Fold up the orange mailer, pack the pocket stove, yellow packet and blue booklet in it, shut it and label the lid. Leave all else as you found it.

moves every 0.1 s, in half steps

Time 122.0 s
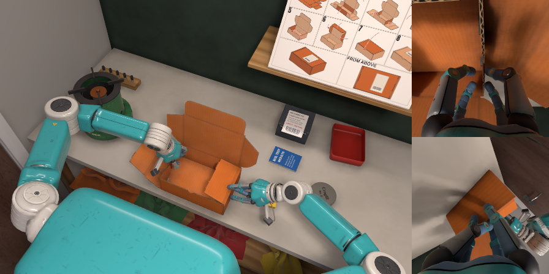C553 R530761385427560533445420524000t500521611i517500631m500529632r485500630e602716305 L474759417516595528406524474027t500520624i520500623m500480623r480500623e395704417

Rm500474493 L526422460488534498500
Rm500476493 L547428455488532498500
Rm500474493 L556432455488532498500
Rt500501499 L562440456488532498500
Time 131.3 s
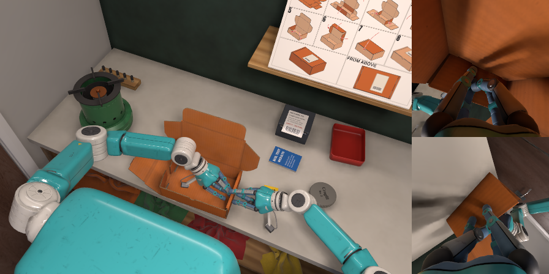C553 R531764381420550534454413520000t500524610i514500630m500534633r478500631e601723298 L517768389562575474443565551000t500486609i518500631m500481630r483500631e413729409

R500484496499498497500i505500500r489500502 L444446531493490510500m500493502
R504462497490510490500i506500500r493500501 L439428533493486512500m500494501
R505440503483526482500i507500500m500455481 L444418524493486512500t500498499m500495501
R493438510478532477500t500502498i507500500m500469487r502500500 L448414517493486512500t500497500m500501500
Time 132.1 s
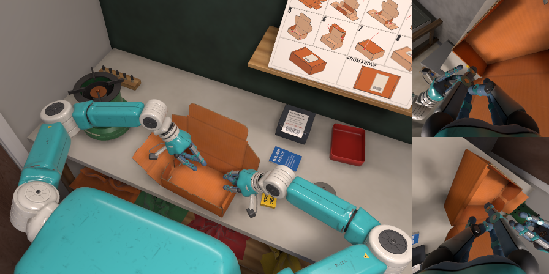C553 R522748387451577541448436557000t500521611i519500631m500525631r481500631e601698314 L491738400555581478425559530000t500481608i518500631m500472632r483500631e393708416

R433474536477538476500t500501498 L415468531495484497500m500503500
R430472537477538476500 L407480533495482493500t500499499
R429474534477538476500 L405484533495482493500t500499499
R435490531478534477500e404464598 L405484533495482493500m500503500
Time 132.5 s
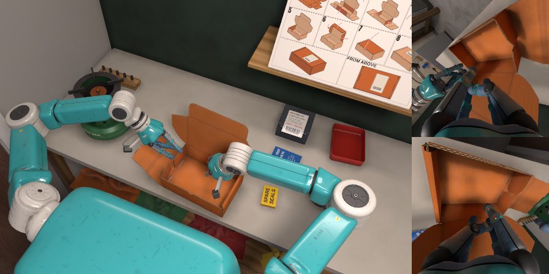C553 R507743395476590536458457580000t500521610i517500631m500525630r482500630e585691339 L471734408561577483424563517000t500481608i518500631m500471632r483500631e371706411

R445516525484530480500t500501499 L407484533495482493500t500499499
R462550516489520487500t500502499m500497500 L407494533496482491500
R483582507t500501499 L407506533495484488500
R497598501t500502499 L410524531495490479500
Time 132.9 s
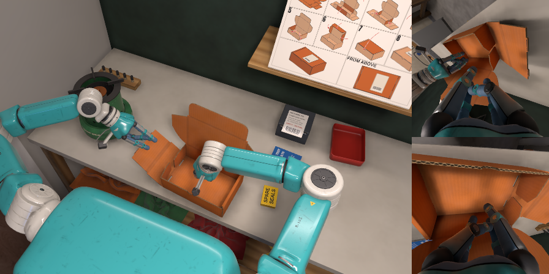C553 R501757399487594531465466587000t500521611i518500631m500525631r482500630e571693350 L451734416569571489429570505000t500480608i518500631m500471632r483500631e349702398

R499598497 L416542529497496471500
R496576498 L418556529498500467500e439526428
R498548499t500501498m500497499e495526502 L421562528498500467500m500502500e456542438
R501532498 L438572518497500471500e473564449
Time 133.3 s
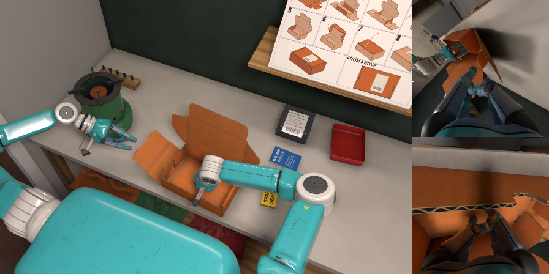C553 R500771399487594532464465587000t500521611i517500631m500525631r482500630e570704351 L434746422584552488448585503000t500480608i518500631m500471633r483500631e335707382

R501526498r501500500 L459584505498500478500e491574463
R501530498 L489588494500502488500m500503500e504570480
R503530499m500497500 L518582487e515560494
Rt500501499i502500500 L544564483500500500500e519544506
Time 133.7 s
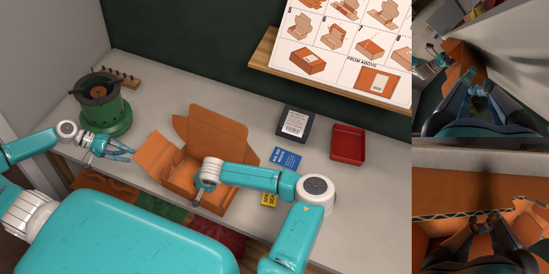C553 R500771399487593533464464586000t500521610i516500630m500525631r481500631e570704351 L432762421589544488456590503002t500480608i518500631m500464633r483500631e336722377

L560540478e524532515
Ri504500501 L565532472t500499500
Ri503500501r505500499 L548526483t500498500m500530501
Rt500502499i504500501 Lt500498501m500544502
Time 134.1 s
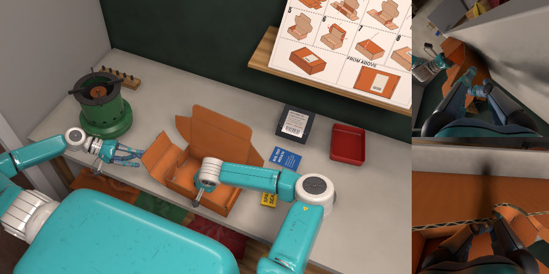C553 R501771399489593534464464586000t500521610i515500630m500525631r479500631e570703351 L440766417590541488459591501013t500479608i518500631m500452632r483500631e339728378

Ri505500501r506500499 Lt500498501m500547499
Ri506500501m500497499r507500499 Lt500498500m500530495
Rt500501499i505500501 Lm500531494
Ri507500502r507500498 Lm500532493
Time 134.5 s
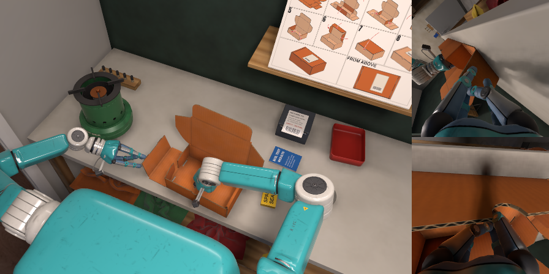C553 R501771399489593534464464586000t500521611i515500629m500525631r479500631e570703351 L441766417590543488457590502000t500477608i518500631m500465633r483500631e339727379

Rr510500497 Lm500534492
Lm500536491
Rr508500498 Lt500499500m500538490
Rt500501499i508500502r507500498 Lm500539489
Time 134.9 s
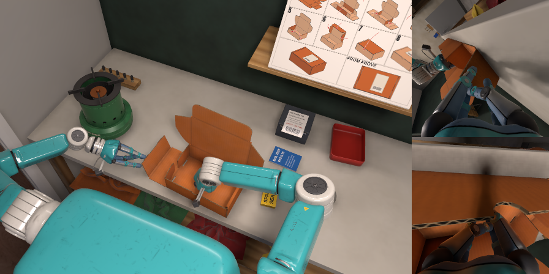C553 R501771399488593534464464586000t500521611i515500630m500525630r480500631e570703351 L441766417590543488457590502000t500477609i518500631m500467633r483500631e339727379

Rr508500498 Lm500540488
Ri509500502 Lm500540487
Ri508500502r510500497 L502512496m500541487
Ri509500502 Lt500499499m500541486
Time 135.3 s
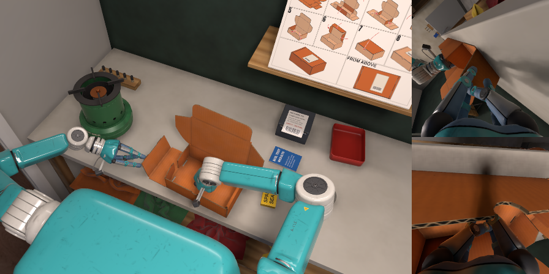C553 R501771399488593534464464586000t500521611i515500630m500525630r480500631e570703351 L441765417590543488457590502000t500477610i518500631m500469633r483500631e339727379

Rr511500497 Lm500541486
Ri510500502 Lt500499499m500542485
Lt500500499m500542484
Ri511500502r512500496 Lm500543484
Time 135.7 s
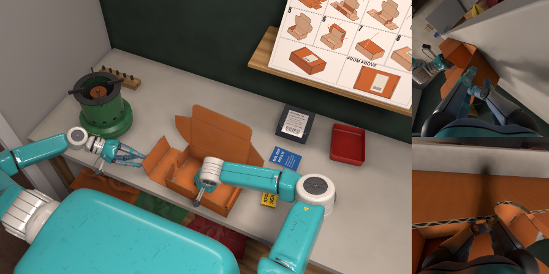C553 R501771399488593534464464586000t500521611i515500630m500525630r480500631e570703351 L441765418590543489457590502000t500478610i518500631m500471632r483500631e339727379

Lm500543483
Ri512500502r513500496 Lm500543482
Rr512500497
R495530497495500502500i513500502 Lm500543481
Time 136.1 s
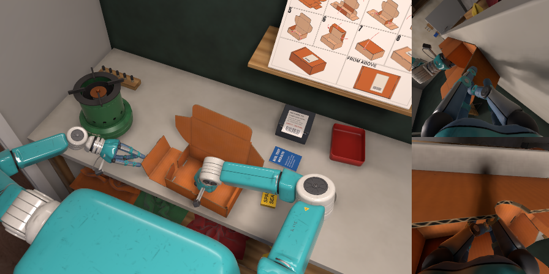C553 R501771399488593534464464586000t500521611i515500630m500525630r480500631e570703351 L441765418590542489458590502000t500478610i518500631m500473632r483500631e339727379

Rr513500496 Lm500542480
Ri513500502r514500496 L499518497t500500499
R498528495i514500502 L490520506497500510500
R498526495 L481520515496500511500m500540480
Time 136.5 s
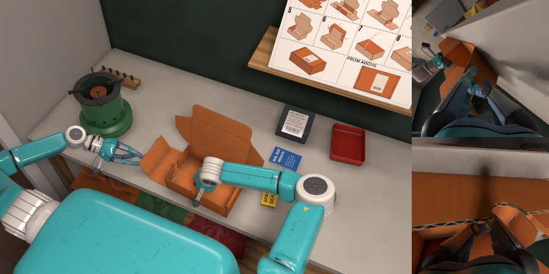C553 R501771399487593533465464586000t500521611i513500630m500525630r490500628e570704351 L438765419590543489457590501000t500480610i518500631m500478630r483500631e339726379

R503524495i516500502r503500499 L480520521494498511500
R506522494i517500502r493500502 L485514524495498509500t500499499m500535480
R506520494i518500502r490500503 L487506532496498507500t500499499m500526487
Ri518500502 L485500535496498507500m500505498
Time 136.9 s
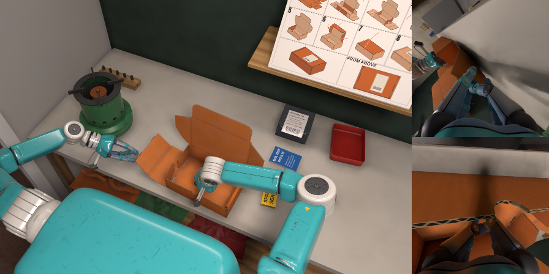C553 R501772399486593533465464587000t500521611i514500630m500525630r488500629e571704350 L435768425588547489453588497000t500482611i518500631m500482629r483500631e339726380

Ri519500501r495500501 L489498521t500499498m500499501
Rr494500502 Lm500497501
Rr493500502 L499498502m500498501
Ri520500501r492500502 Lm500499500
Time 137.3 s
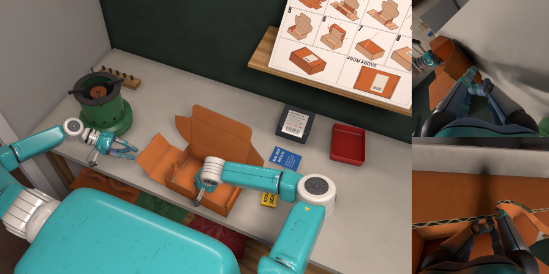C553 R501772399487593533465464586000t500521611i518500629m500525630r489500629e571704350 L434768427587548489451587496000t500481610i518500631m500477630r483500631e340726381

Ri517500502r493500502 L503500499498498499500t500499499m500499500
R500520491i515500502r492500502 L511504492487492495500t500499500
Ri513500503r490500502 L521508486477488492500t500499500
Ri512500503 L526510485479490493500
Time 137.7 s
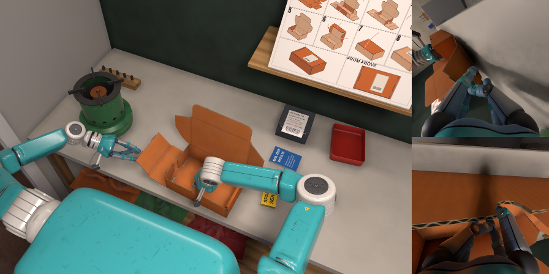C553 R501772399487593533465464586000t500521611i521500629m500525630r488500629e571704350 L437769425589543489455588484000t500480609i518500631m500475630r483500631e341728381

Rr487500503 L530506487483492493500m500501500
Ri512500503r485500503 L535502490e511508508
Ri512500503 L540494490500500500500t500499499m500502501
Rr485500503 L540472494512506502500t500499500
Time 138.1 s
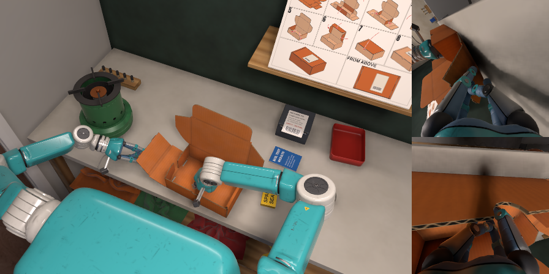C553 R501772399486593533465464586000t500521611i519500629m500525630r486500629e571704350 L445769423590541489457588480000t500480609i518500631m500475631r483500631e343730382

Ri512500503r484500503 L540454494523512503500t500499499
L542452493527516505500m500501500
Ri512500503r484500503 L549456493525520504500t500499499
L554464488519526506500m500502500
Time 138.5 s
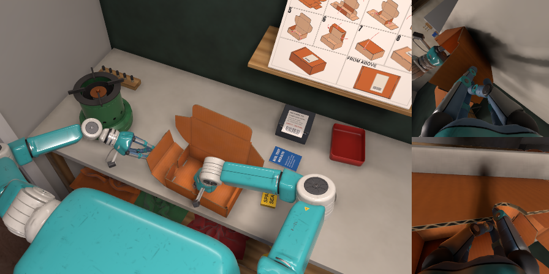C553 R501771399486593533465464586000t500521611i518500629m500525630r485500629e571704350 L454759421587547485453588502000t500480610i518500631m500474632r483500631e347726389

Rr484500503 L559470484514528508500m500504500
Ri516500503 L560478482510530507500m500505499e556494548
L560484482507532508500m500506499
Ri515500503 L557490483506530510500m500508498
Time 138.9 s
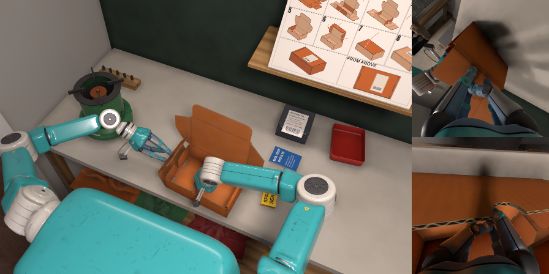C553 R501771399486593533465464586000t500521611i518500630m500525630r483500630e571704350 L467755417579553469451585520000t500480610i517500631m500475632r483500631e359724399

Rr485500503 L552496480505528512500m500503499
Ri514500503r485500503 L543500480504520509500m500501500
Ri512500502 L530500482503510506500m500501500
Ri513500502r486500502 L517500489i502500500m500501500
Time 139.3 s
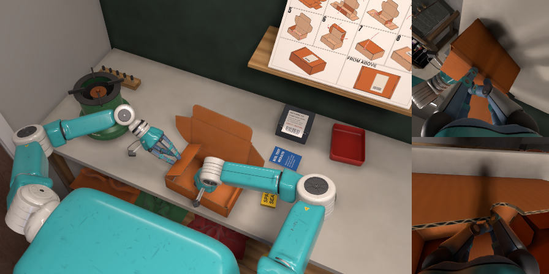C553 R501771398487593533465464586000t500521611i518500631m500525630r481500631e571704350 L473755414571559461448581529000t500480610i515500630m500474632r483500631e369724405

Ri511500502r486500502 L514500492m500501500
Ri507500501r488500501 Li503500500r499500500
Ri507500501r491500501 Li505500501
Ri509500501r493500501 L506506497499500502500r498500500
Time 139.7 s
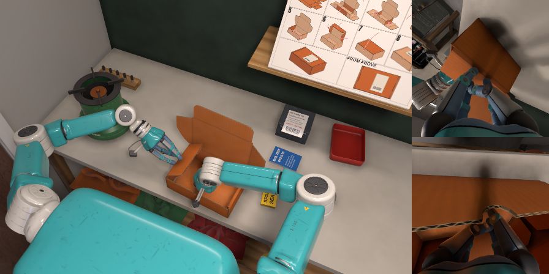C553 R500771398487593533464464586000t500521611i520500631m500525630r477500632e571703350 L474755413571559462448581529000t500480610i515500629m500473632r484500630e370724406

Ri509500501r494500501 L507514499500500504500i504500501m500503500
Rr494500501 L505522503502500505500
Ri508500501r494500501 L503530506i504500501r497500501
Ri506500501r495500501 L504532505501500503500
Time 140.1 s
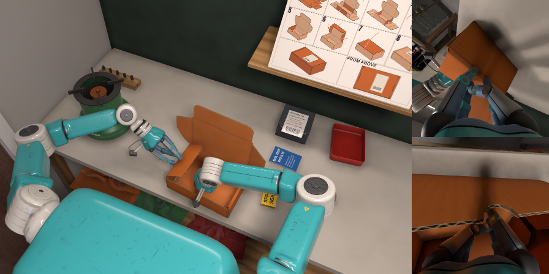C553 R501771398487593533464464586000t500521611i521500632m500525630r477500632e571703350 L474757415569561462447579530000t500480610i515500629m500472632r485500630e371723406

Ri505500501 L504532500m500504499
Ri506500501r496500500 L509528496m500505499
Rr497500500 L510532494i504500501m500506499
Rr497500500 L510524494t500498499i504500501m500510499r495500501
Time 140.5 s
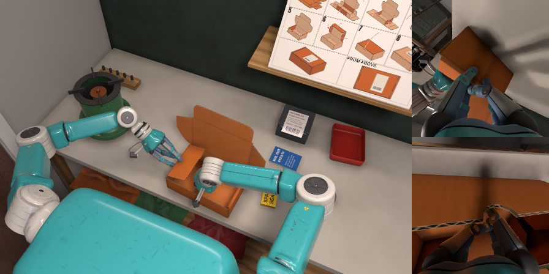C553 R501771398487593533464464586000t500521611i521500632m500525630r476500632e571703350 L473760415569561462446579530000t500479609i516500630m500466633r485500630e371725406

Ri505500500r496500501 Lm500514498r494500502
Rr500500501 Lt500498500m500518498
Rt500500499i506500500r501500500 Lt500498500i505500501m500521497
Rt500501499r501500500 L510510494i504500501m500523496r494500501
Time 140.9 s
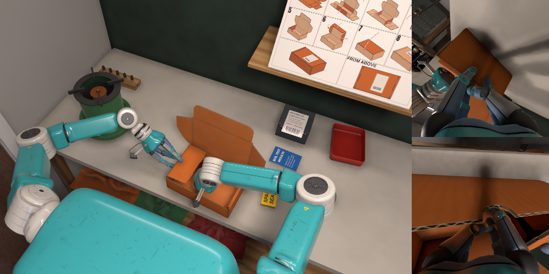C553 R501771398487593533464464586000t500521611i522500631m500525630r477500632e571703350 L473761415569561463446579530000t500477609i517500630m500465633r483500631e371726405

Rt500501499i506500501r502500500 Lm500525496
Ri505500501r503500499 Lm500527495r494500501
Ri504500501r503500499 Lt500499500m500529494
R504520497r504500499 L506512497m500532493
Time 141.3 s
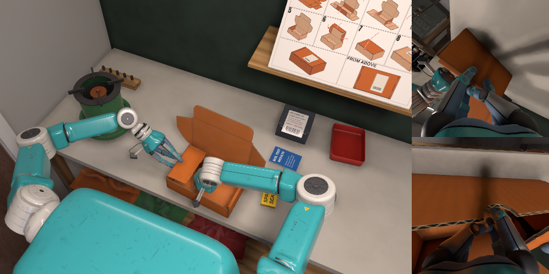C553 R501771398487593533464464586000t500521611i523500631m500525630r477500632e571703350 L473761415569561463446579530000t500476610i517500630m500465633r483500631e371726405

R504512497496496500500i503500501 L504512497m500533492
R504498497496492500500i504500501 L503512499i504500501m500536491
R506476497496488500500i502500501r505500499 Lm500537490
R522440498496482498500r504500499 Lm500539489
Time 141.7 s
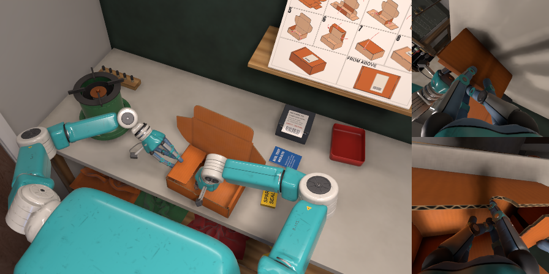C553 R502768398485594530458467585000t500521611i526500632m500525630r481500631e572702350 L473761415570561462447579530000t500476610i518500630m500466633r483500631e371726405

R534412500496476498500i493500499r502500500 Li503500501m500540488
R529402497497472501500i492500498 L502512496m500542487
R515398497497472501500 Li504500501m500544486
R506396497496472498500r499500500 Lm500545485r493500501
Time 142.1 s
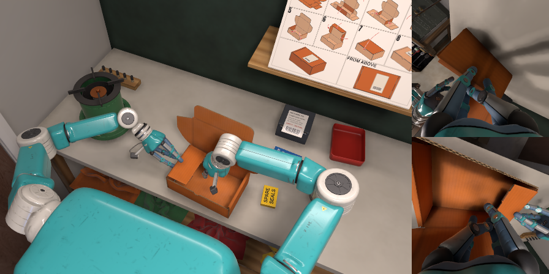C553 R507746397480595525442468575000t500521611i518500630m500525630r482500631e578689346 L474761415570561462447579530000t500476610i517500631m500467633r483500631e371726405

R495404504496472498500r500500499 Lm500547483
R464434519496470500500e465468522 Lt500499499m500548482
R431464535496468500500r501500499e435486544 Lm500550481
R413488544496470498500r501500499e417502553 Lr494500501
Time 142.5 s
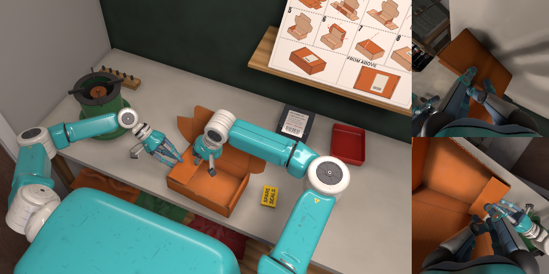C553 R497734402476595517426470561000t500521611i518500630m500525630r488500630e571682350 L474761415569561462447579530000t500476610i517500630m500467633r482500630e371726405

R418500542498476499500r495500501e418508546 Lm500550480e499498502
R453502524500486500500 Lr495500501
R486500508 Lr496500501
Rm500497500
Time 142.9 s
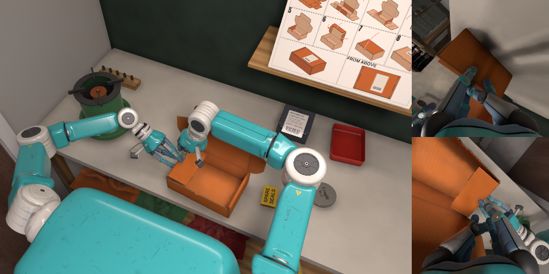C553 R488734407475596515421471554000t500521611i518500630m500525630r486500630e559683356 L474761415569561462447579530000t500476610i517500630m500467633r482500630e371725406

R501500498 Li505500501
R500506500
R499534502r501500499
R499560502499500502500
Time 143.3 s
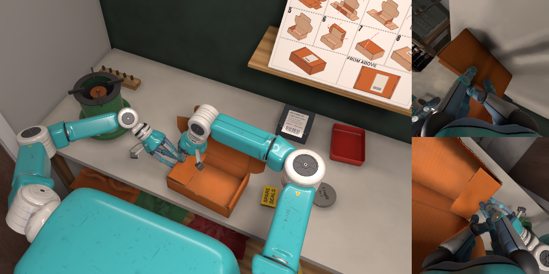C553 R488739407475596515421471554000t500521611i518500630m500525631r488500630e559685356 L474761415569561462447579530000t500476610i517500630m500467633r482500630e371725406

R512566495502498505500r496500501
R527562488507496508500m500497499
R535556482509492512500 L502510496r496500501
R530554482511490513500 L505506496
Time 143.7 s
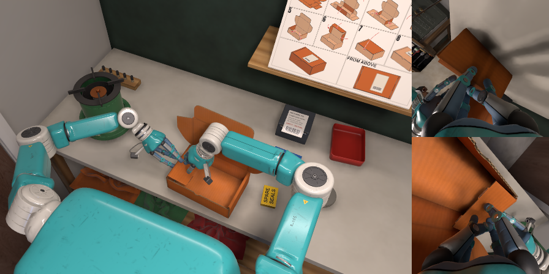C553 R493753404468593518421463549000t500521611i518500630m500525631r484500631e567695353 L474761415569561462447579530000t500476610i518500631m500468633r482500630e371725406

R515558492514488517500r499500500e539548474 L505504496499500502500
R504558502519484519500r502500499 L505502496t500499499i505500501m500549480r496500501
R497550505522480519500m500497500r498500500 L502500496497500494500t500500499m500547480
R495542504524478518500m500496500r499500500 L502496496492500486500t500500499i504500501
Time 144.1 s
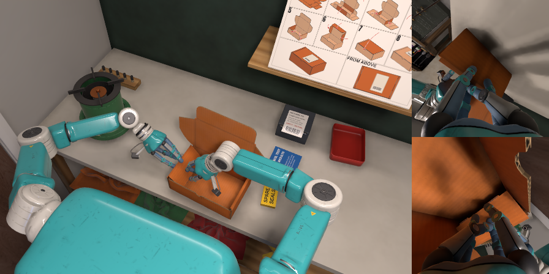C553 R494764405453584526422446532000t500521611i518500630m500525631r488500630e574706348 L475761415571559461449581529000t500478611i519500631m500473632r482500631e372726406

R492540507527478517500m500495500r499500500 L498492499489500483500t500498497
R486536508524482515500m500495499r494500501 L497488501491500484500t500498498m500543479
R486520508515490510500m500494499 Lt500497497m500541479
R482506508507496504500 L499498497t500497497i503500500m500527487r499500500
